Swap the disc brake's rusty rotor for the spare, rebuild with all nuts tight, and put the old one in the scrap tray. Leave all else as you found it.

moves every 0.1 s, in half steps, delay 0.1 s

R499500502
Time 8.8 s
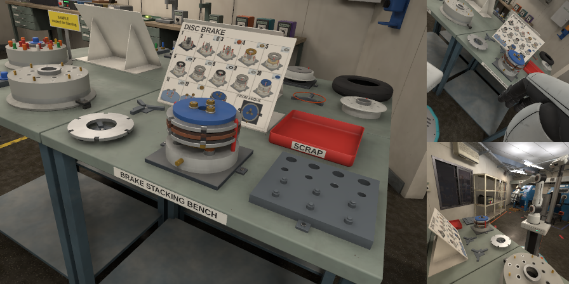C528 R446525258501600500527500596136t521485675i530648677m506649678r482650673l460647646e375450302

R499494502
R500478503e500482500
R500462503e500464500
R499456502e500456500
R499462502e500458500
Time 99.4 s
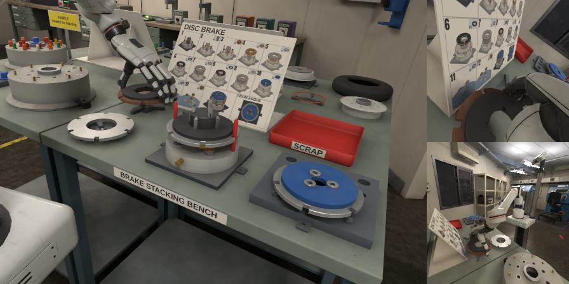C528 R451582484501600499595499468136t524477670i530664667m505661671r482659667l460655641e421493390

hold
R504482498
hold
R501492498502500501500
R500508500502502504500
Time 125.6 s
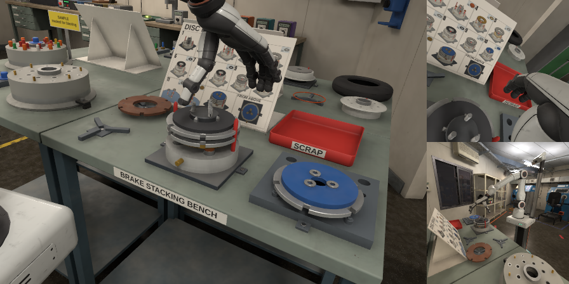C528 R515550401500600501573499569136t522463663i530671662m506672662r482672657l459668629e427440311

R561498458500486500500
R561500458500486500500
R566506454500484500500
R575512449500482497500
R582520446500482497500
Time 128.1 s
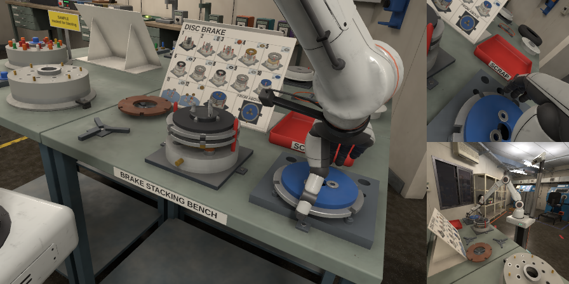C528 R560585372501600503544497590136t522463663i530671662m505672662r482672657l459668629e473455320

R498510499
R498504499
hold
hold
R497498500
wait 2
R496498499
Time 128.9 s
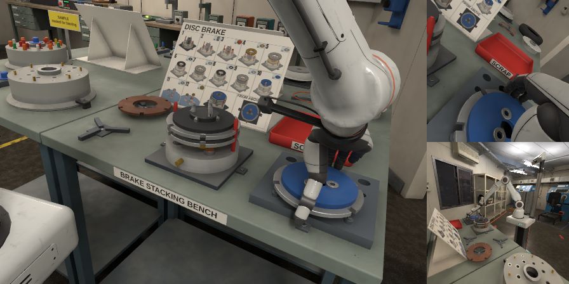C528 R560586372501600503544497590136t522463663i530671662m505672662r482672657l459668629e474456320

hold
hold
Rt500501500i500498501m500499501r500499501l500501499
Rt500506503i500495504m500495504r500495504l500498502
Ri500495504m500495504
Rt500505503i500495504m500495504r500495504
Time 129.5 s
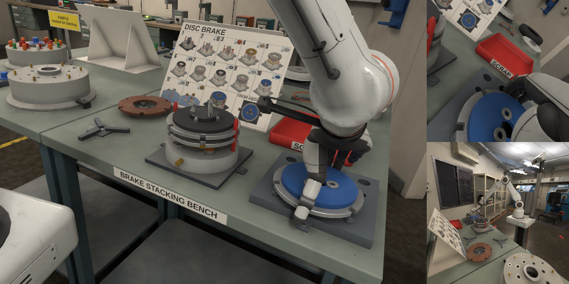C528 R560586372501600503544497590136t522467665i530667665m506668666r482668661l459667630e474456320

Rt500499500i500495504m500495504r500496504l501497503
Rt500496498i500499500m500495504r500496504
R497500500m500495504r500495504l500497503
Rt500508503i500494503m500498500r500495503l500493506
Rt500525509i500485506m500494500l500492506
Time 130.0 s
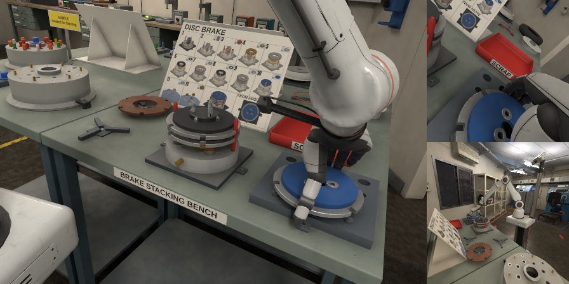C528 R560586372501600503544497590136t522466664i530664666m505662670r483661666l460662635e474456320

Rt502539512i499477508m501489501
Rt502537510i499477507m501488501r500492502
Rt503538509i499474508m501486503r500491503l500498502
hold
Rr500493502
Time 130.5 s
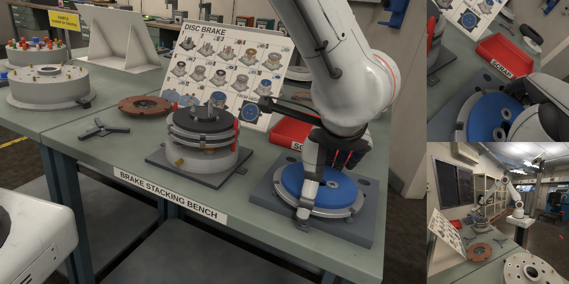C528 R560586372501600503543497590136t520474668i530662668m505660670r482658667l460655641e474456320

Ri498474508m501487503
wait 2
R496496499
R496492499
R494488501
R496486502
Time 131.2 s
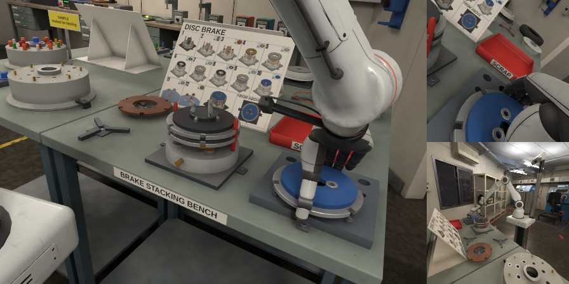C528 R560586372501600503543497590136t522475669i530662668m504659671r482658667l460654641e474456320

R497482500
R499478502t500535507m502487502
R499474502
R502470501t500539508i499476508m502490502r500497501
R503466500
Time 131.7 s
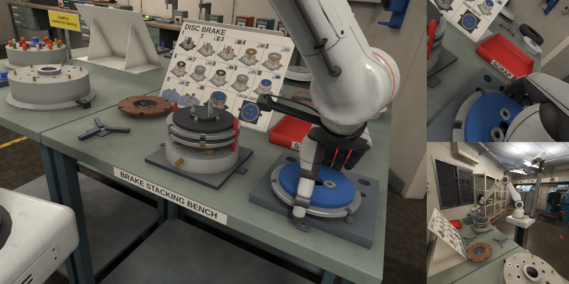C528 R559585372501600503544497590136t524474669i530662669m504659671r482657668l460654641e473455320

R501464498
R498462499
R498456499
R497436500
R496428502
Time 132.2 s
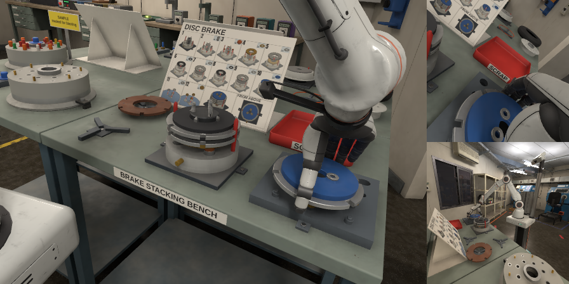C528 R560578372501600503544497590136t525475669i530663669m505660672r482658668l460654641e469453319

R487420508
R475414514498504499500
R458398526500510497500
R443394537500514497500
R424412548498518499500
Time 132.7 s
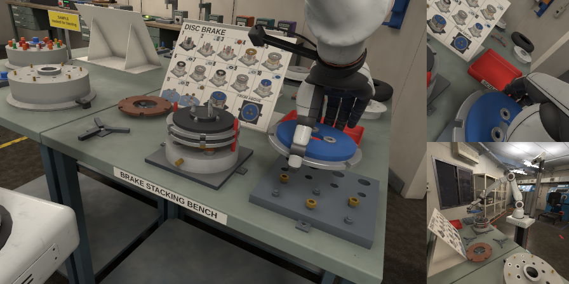C528 R551558378502600503550496586136t525475669i530663669m505660672r482658667l460654641e452445317

R414436556500520500500
R412460559501520498500
R414474556500518497500
R424480548500516500500
R437482541501512498500
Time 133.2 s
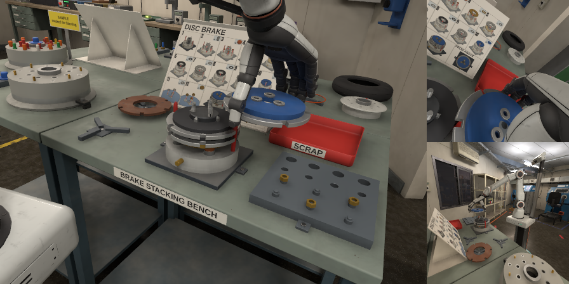C528 R528552393502600503566497575136t526475669i530663669m505660672r482658668l460654641e432440314

R445480537501512498500
R445480534500512500500
R446480532500512500500
R448482534500510500500
R448482534500510500500
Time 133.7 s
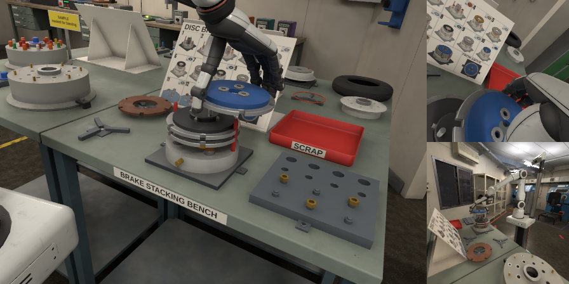C528 R513551403502600502574497567136t525475669i530663669m505660672r482658668l460654641e426440311

R448484534500512500500
R446494532501512498500
R449506532501512498500
R467512521
R488512506
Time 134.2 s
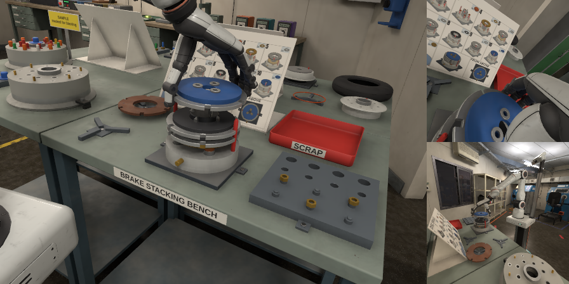C528 R501555412503600503580496559136t526475670i530663669m505660672r482658668l460654641e426440312

R500502497
hold
R498482499500500500500
hold
hold
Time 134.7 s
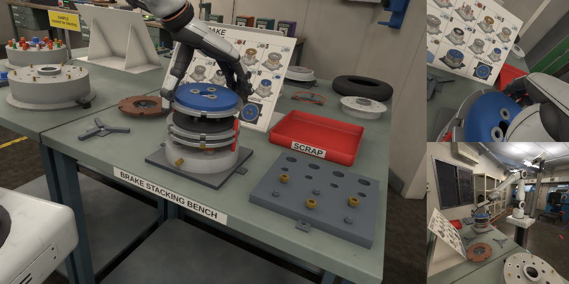C528 R501557411502600503580497560136t526475670i530663669m505660672r482658668l460654641e427440313

hold
hold
R500482497500502497500
R501482496
hold
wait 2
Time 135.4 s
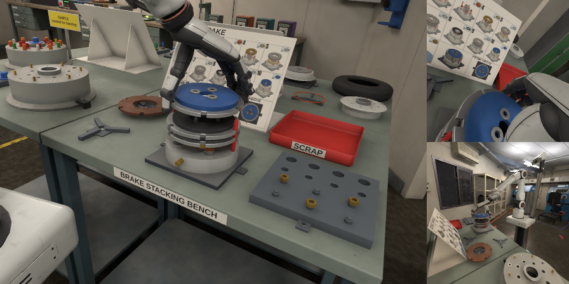C528 R501557411503600503581496559136t526475670i530663669m505660672r482658668l460654641e427440313

R500490497497500500500
R498498496495500504500
R497500498
R498496499
R498494499
R498496496
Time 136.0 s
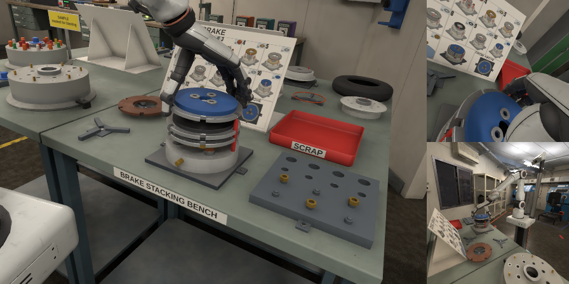C528 R501561411501600500581499559136t526475670i530663669m505660672r482658668l460654641e428440315

R498498499
R498494499
R498488499
hold
hold
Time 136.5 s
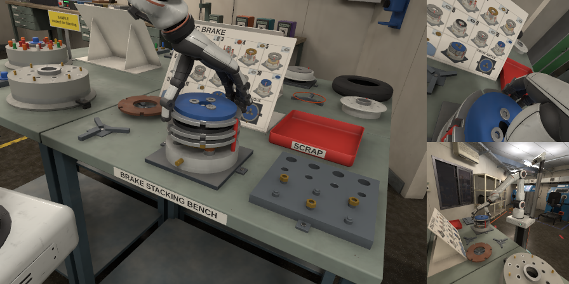C528 R501563411501600500581499559136t526475670i530663668m505660672r482658668l460654641e429440316

R500486497
R500490497
R498494499
R498496499
R498496499
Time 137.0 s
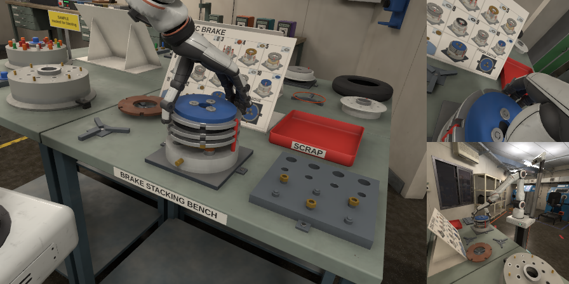C528 R501565411501600501580499559136t525475670i530663669m505660672r482658667l460654641e430440317

R500500497
R498500499
R498496499
R498496499
hold
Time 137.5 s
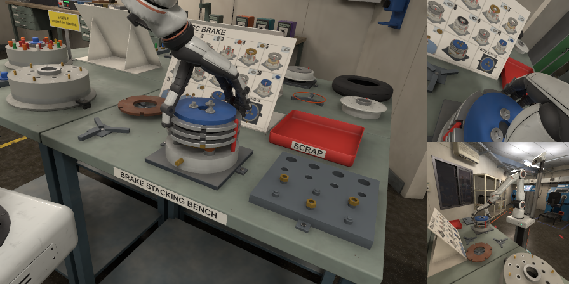C528 R501566411502600501580498560136t523475669i531663669m505660671r482658667l460654641e430441318

hold
R500508497t506532507i499481506m500491501r501497501
Rt498510503i500494502m500497500r500499500
Rt500500499i500501500m500501500r500501500
Rt499499499i500501499m500501499r500502499l500501499
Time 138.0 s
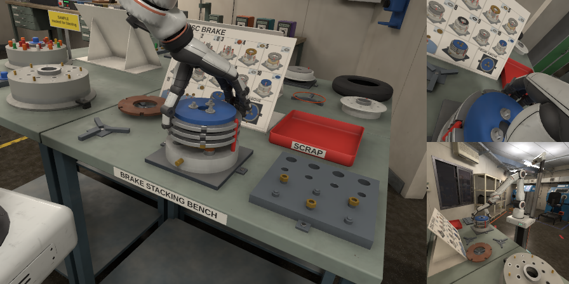C528 R501567411503600502580497560136t524473669i531664668m505660671r481658667l460654641e431441319

R498504496498502503500t498499499i500502498m500502498r500502498l500503498
Rt500499500i500502498m500503498r500503498l500504497
Rt506495497i500505496m500506496r500507495l500507495
Rt499490494i499507494m501509493r500510492l501508494
Rt505489492i499504496r501509493l499512489
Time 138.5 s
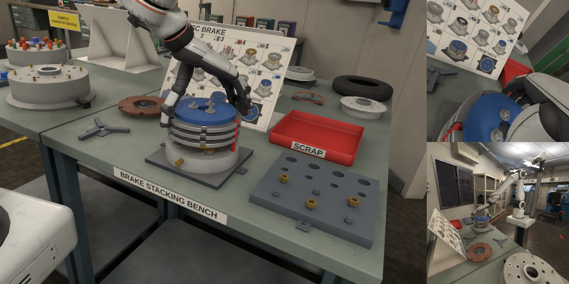C528 R501567411502600501580498559136t526466665i531669663m505668666r481666661l461660637e431441319

Rt495494495l499507494
Rt496500499l498506495
R497500498t495501501l499503497
R498498499
R498492499
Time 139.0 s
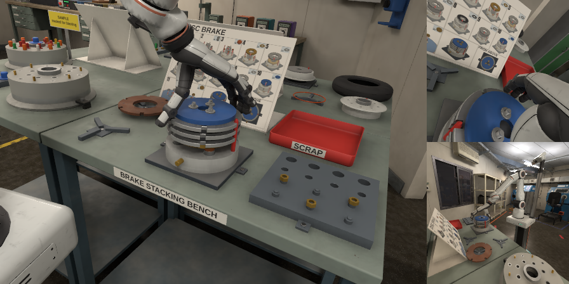C528 R501567411501600501581499559136t521460661i530671661m506672662r482671657l460666631e431441319

R500486497t500501500
R500478497
R501468498
R500456500t502500500
R500448500
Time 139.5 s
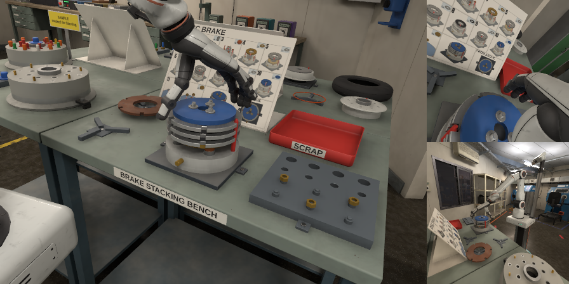C528 R501560411501600501581499559136t519462662i530671661m506672662r482671657l460666631e428440315

R498446499
R498448499
R500458500
R501472498
R501486498
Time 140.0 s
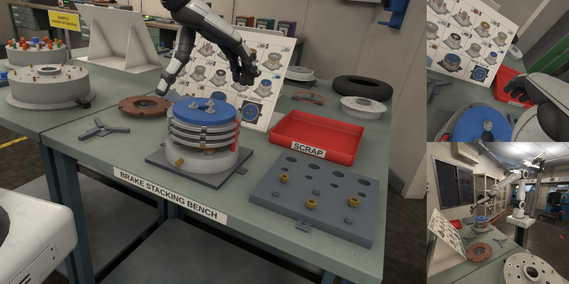C528 R501548410501600501581499559136t520462662i530671661m506672662r482672657l460666631e425440309

hold
R500498500
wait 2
Rt501502501i500497503m500498501r500498501
Rt504508506i502489509m501493506r499467508l500491507
Rt498516510i503486511m502486511r500413492l504444520
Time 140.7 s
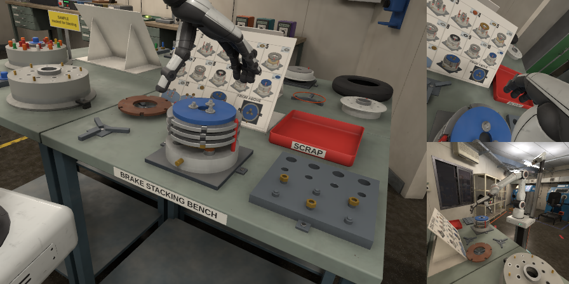C528 R501548411501600500581499559136t521463663i530669663m506671663r482670658l460666632e424440309

Rt497519510i503488509m503483512r502398457l509401494
Rt502514507i502486507m502484509r504428436l509406447
Rt506507504i501491505m501491505r502474451l504452438
Rt501503502i500494503r501494476l502491461
Rr501499492l501500492
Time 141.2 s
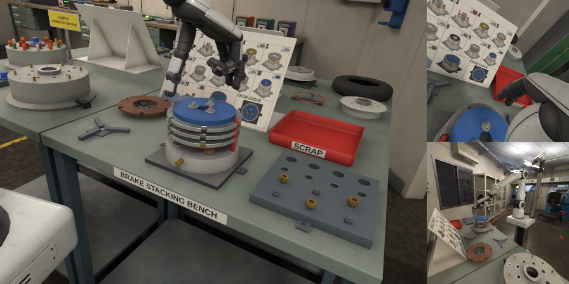C528 R501547410501600500581499559136t524483675i534650676m509650677r485558601l469555593e424440309

R501500498500502500500t497504501i500492501m500496500r501499495l501500495
R506500495500512500500t499509501i500487501m500491500
R516498489500524500500t500514501i500487500m500488500r500500498
R527498483501538498500t500513500i500488500m500487500
R538500476501548498500t500511500i500488500m500488500
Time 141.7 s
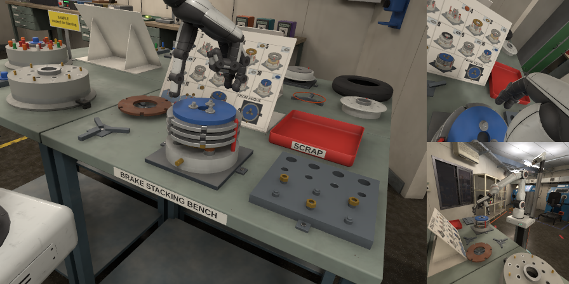C528 R502547409501600501586499551123t521494677i534636678m509641678r486557594l470555585e425440310

R546500472500552497500t500512500i500487500m500488500
R549498471498556496500t500514500i500488500m500488500
R550500470498558496500t500512500i500488500m500488500
R550500470498558496500t500511500i500488500m500488500
R550502470497558498500t500510500i500488500m500488500
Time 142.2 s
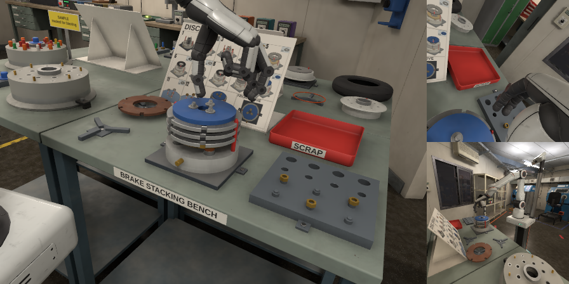C528 R516547401502600501600498498080t521515677i534614678m509619678r486557594l470555585e431441319

R550504470497558498500t500510500i500488500m500488500
R553514469497558498500t500509500i500488500m500488500
R554522468497556498500t500509500i500488500m500488500
R552536466497552498500t500509500i500488500m500488500
R548546468497548498500t500510500i500493500m500488500
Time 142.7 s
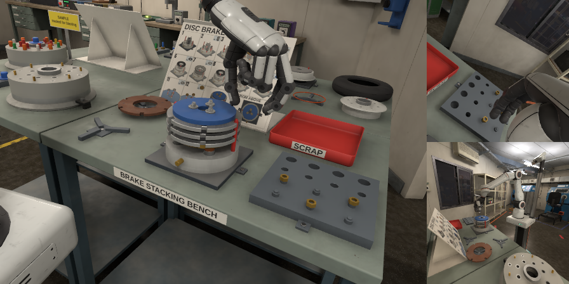C528 R530551393503600499584497447045t521530677i534595678m509599678r486557594l470555585e443446334

R543556472497542498500t500510500i500495500m500489500
R539562477497534498500t500511500i500497500m500495500
R538564476497532498500t500503499
R535562476498530499500t501515496i499490498m500492497r500501497l501501497
R531556478498528499500t500503500i500499500m500498500r500501500l501500500
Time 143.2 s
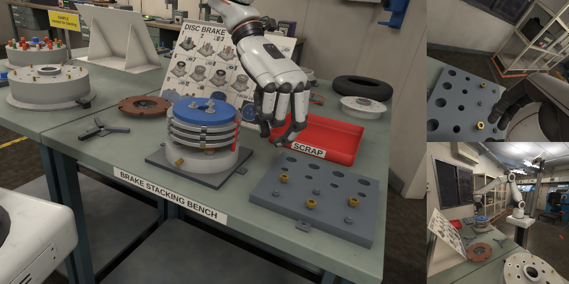C528 R542567386503600496559495420023t521543676i534587678m509588678r486557594l470555585e458456346

R527550480498524499500t501508499i499496499m500496499r500500499l500500499
R522538484501518498500t502518494i498493497m500492497r500500497l500500497
R516526489501514498500t500499500i500501500m500501500r500500501l500500501
R508512493t499491503i501506502m500505502
Rl500500502
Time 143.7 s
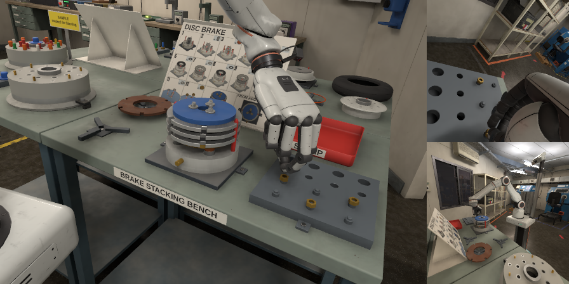C528 R548579382502600495543494410004t523556673i533581676m509582676r486557592l470556583e466463351

hold
hold
Rl501500500
hold
R498502496
R493512492
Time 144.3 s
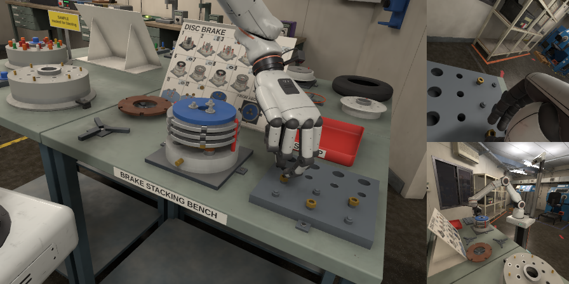C528 R548579382503600495543494410019t522546677i533586678m509586678r486557594l470556585e466463351

R493518492
R496518495
R498514499
R498512499
R498506499
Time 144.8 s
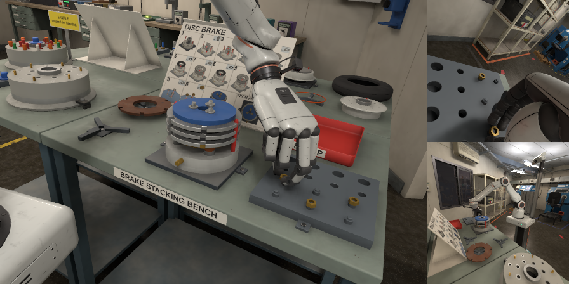C528 R548584382503600495543494410019t522546677i533586678m509586678r486557594l470556585e467464352

R497502498
hold
hold
Rt499503500i500496500m500497500
Rt500505500i500494500m500495500
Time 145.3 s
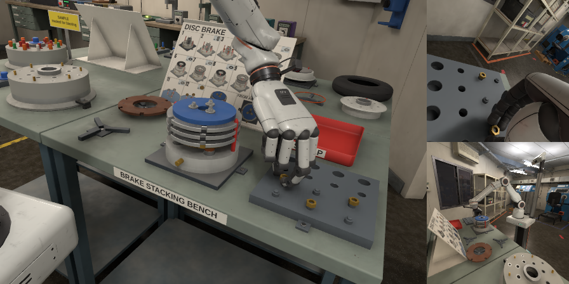C528 R548584382503600495543495410018t522547677i533586678m509586678r486557594l470556585e467464352

Ri500494500
Rt500503500i500499500m500499500
Rt500504499i500498499m500499499r500500499l500500499
Rt500507497i499496498m500497498r500500496l500500496
Rt501510497i499495498m500496498l501500496
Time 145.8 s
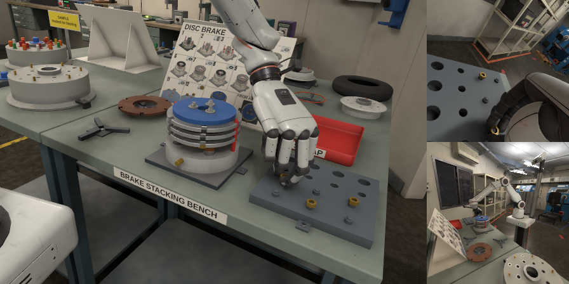C528 R548584382503600495543495410010t522550677i534581678m509583678r486557592l470556583e467464352

Rr500500496l501501496
Ri499495499m500496499r500500496l501501496
R498496499r500500496
R500490497m500495498r500501496l500501497
R498478499t501507498i499496498m500496498r500501496l500501497
